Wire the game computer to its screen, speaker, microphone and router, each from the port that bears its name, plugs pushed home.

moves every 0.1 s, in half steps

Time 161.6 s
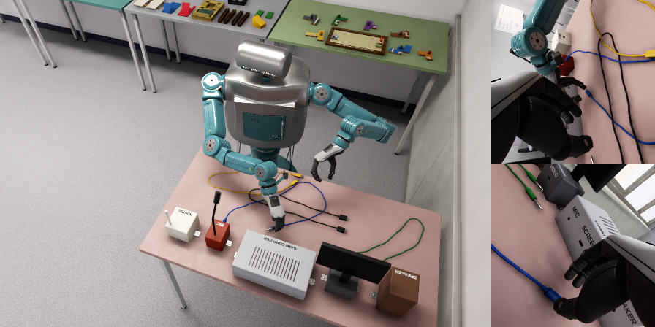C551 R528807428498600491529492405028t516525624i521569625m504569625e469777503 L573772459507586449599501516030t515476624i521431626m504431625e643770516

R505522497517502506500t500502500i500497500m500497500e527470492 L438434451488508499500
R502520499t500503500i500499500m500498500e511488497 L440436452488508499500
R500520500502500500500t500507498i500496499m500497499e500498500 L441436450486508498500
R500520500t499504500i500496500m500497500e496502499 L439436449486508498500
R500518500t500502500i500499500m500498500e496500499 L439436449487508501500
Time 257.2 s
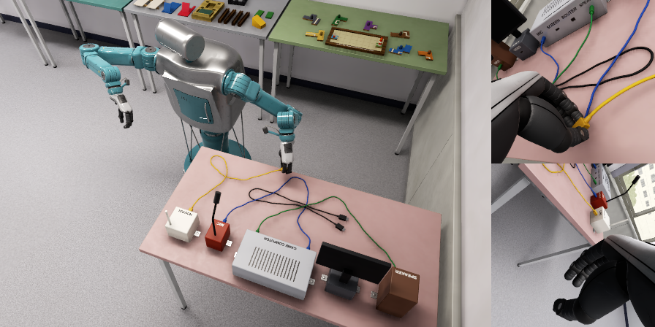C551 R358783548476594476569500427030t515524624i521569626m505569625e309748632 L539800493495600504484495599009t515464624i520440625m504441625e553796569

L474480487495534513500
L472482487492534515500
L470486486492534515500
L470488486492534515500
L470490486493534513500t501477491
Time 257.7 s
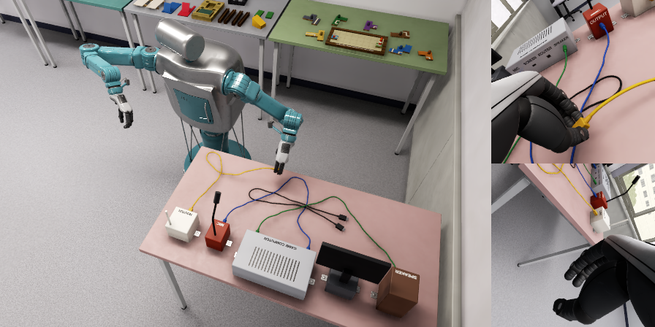C551 R358783548476594476569500427030t515524624i521569626m505569625e309748632 L531796489483599501516502599009t515464624i520440625m504441625e552796565

L469492486491534510500
L469494486490534508500
L468494488490532508500
L469494486488532505500
L467494485489534503500
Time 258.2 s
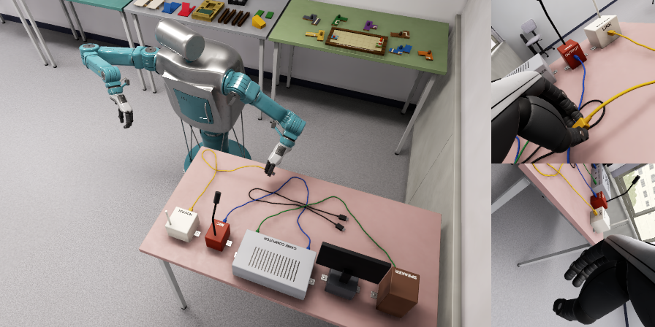C551 R358783548476594476569500427030t515524624i521569626m505569625e309748632 L522794485476597499545512589009t515464624i520440625m504441625e551796560

L467496485489534503500
L467496485487532501500
L466498487488532499500
L466498487488534497500
L467498485488534497500
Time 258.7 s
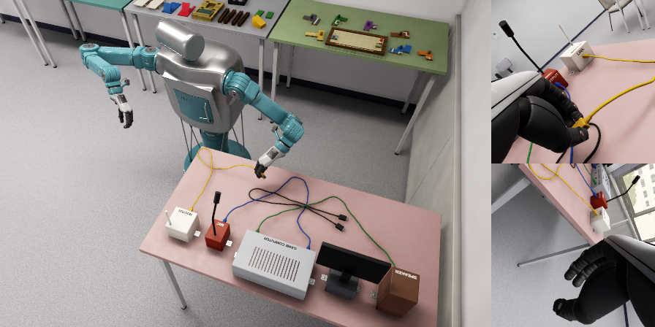C551 R358783548476594476569500427030t515524624i521569626m505569625e309748632 L513793481475597496570520569009t515464624i520440625m504441625e551794554

L465498485487534495500
L464498487488532491500
L464498487488534489500
L465498485488534489500
L465500485490534489500
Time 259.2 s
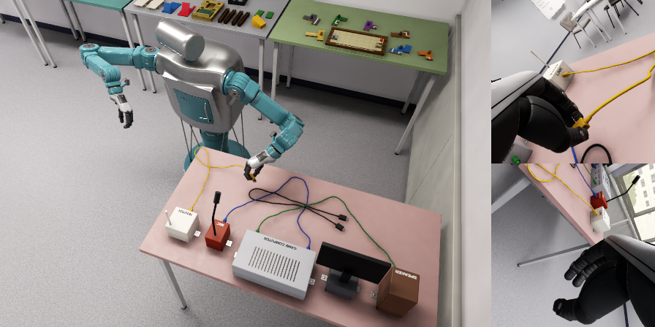C551 R358783548476594476569500427030t515524624i521569626m505569625e309748632 L504793477482598492589520541009t515464624i520440625m504441625e552788545

L464500487490534489500
L464500487493534488500
L465500485493534488500
L465500485493536488500
L464500487495536488500
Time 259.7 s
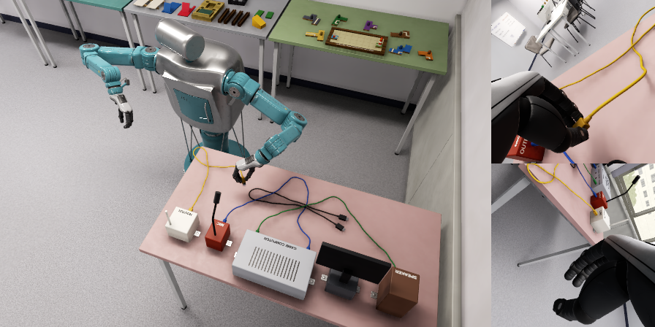C551 R358783548475594476569500427030t515524624i521569626m505569625e309748632 L495793473490599490599511509009t515464624i520441625m504441625e552775535

L470502488495534488500
L478502490497532489500
L483502494498530491500e471498462
L485500494498524491500
hold
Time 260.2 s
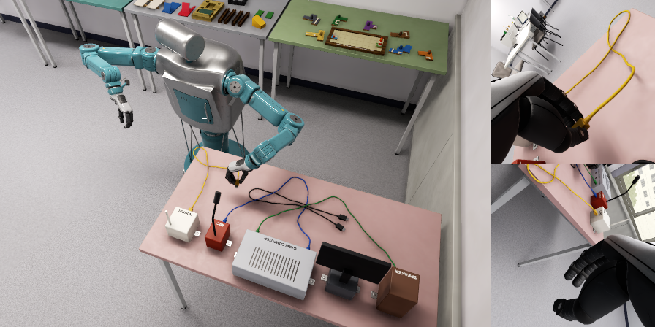C551 R358784548476594476569500427030t515524624i521569626m505569625e309748632 L489793471497599489598501481009t515464624i520441625m504441625e547770525

L496500499499504498500
hold
L500500500
B500501500
B501506498
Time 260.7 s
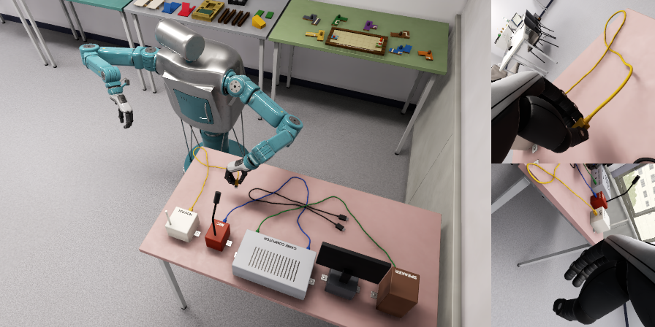C551 R358783548476594476569499427030t515524624i521569626m505569625e309748632 L489793470498599488598499479009t515464624i520441625m504441625e546770524

B501516495
B502528492
B503539490
B503547487
B504554484
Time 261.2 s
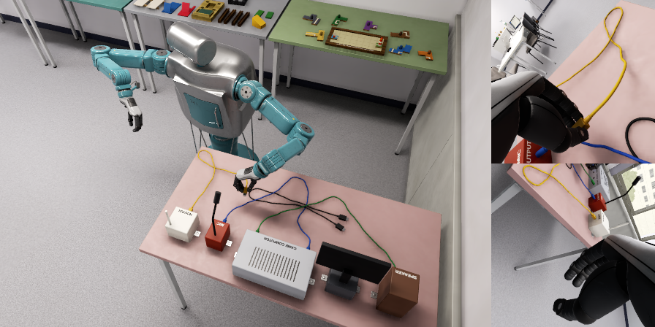C551 R372784542475594477566499425030t515524624i521569626m505569625e323748628 L500793459498599489597499476009t515464624i520440625m504441625e557770512

B505560483
B505563482
B505564482
B505563482
B505559482
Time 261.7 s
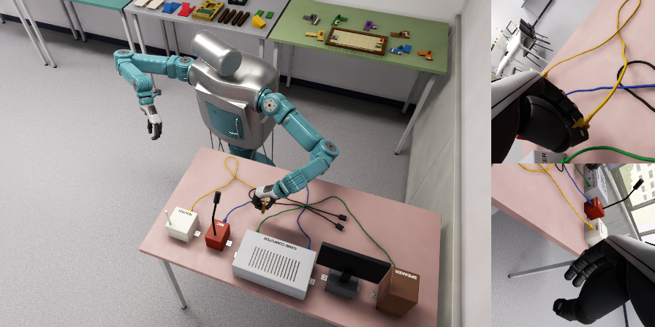C551 R396783529473594479560500420030t515524624i521569626m505569625e353748618 L518793437497599489595500469009t515464624i520440625m504441625e578770487

B504554484
B503547486
B503539489
B502529492
B501518495
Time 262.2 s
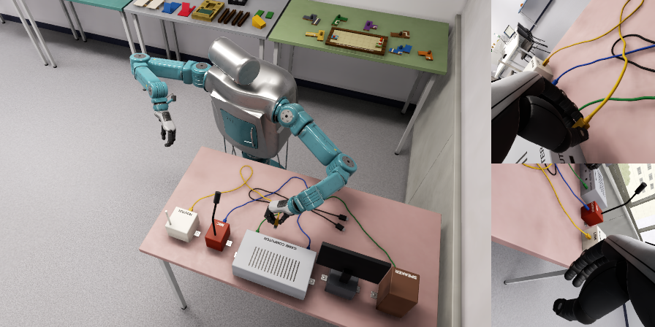C551 R411783519472594481557500418030t515524624i521569626m505569625e374748610 L528793422496599489594500465009t515464624i520440625m504441625e592770468

hold
Lt500478491i501515494
L498498501
hold
Lt501477491i499513495
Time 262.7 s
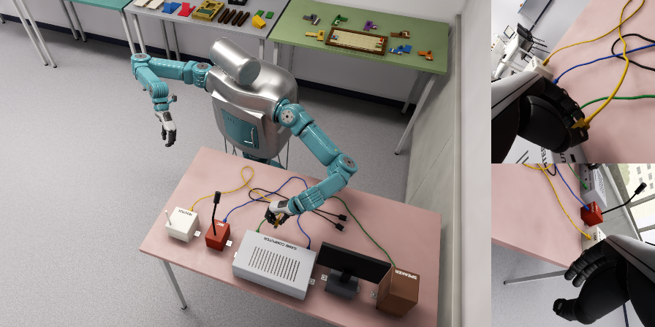C551 R411783520472594480557500418030t515524624i521569626m505569625e375748610 L528793422496599489594500465009t514465624i522441625m504441625e593770466

hold
hold
hold
L499510496
L499522489501500502500
L496536483
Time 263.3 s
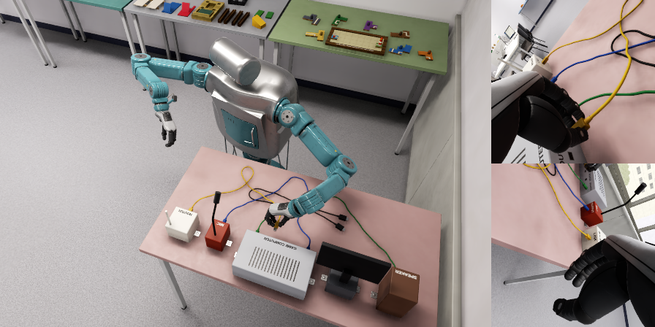C551 R411783519472594480557500418030t515524624i521569626m505569625e375748610 L528796421495599490594501465009t514465624i522441625m504440625e592771466

L493542478501498502500
L493538478t503477491m500510495
L493530480500498502500
L494518482499500504500
L496510484
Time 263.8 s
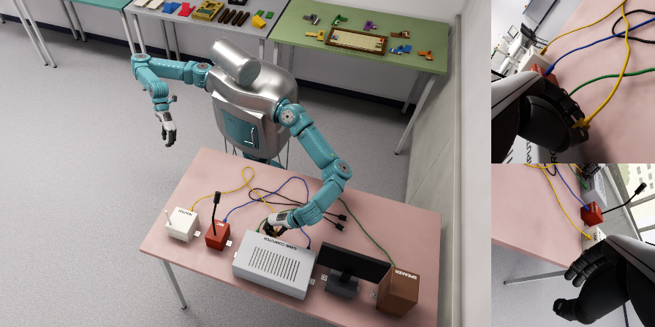C551 R411783519472594480557500418030t515524624i521569626m505569625e375748610 L526804415493599490594503465009t515465624i522441625m504441625e588776465

L497504489
L496502493
L498500493500498500500
L500500494
L498500493
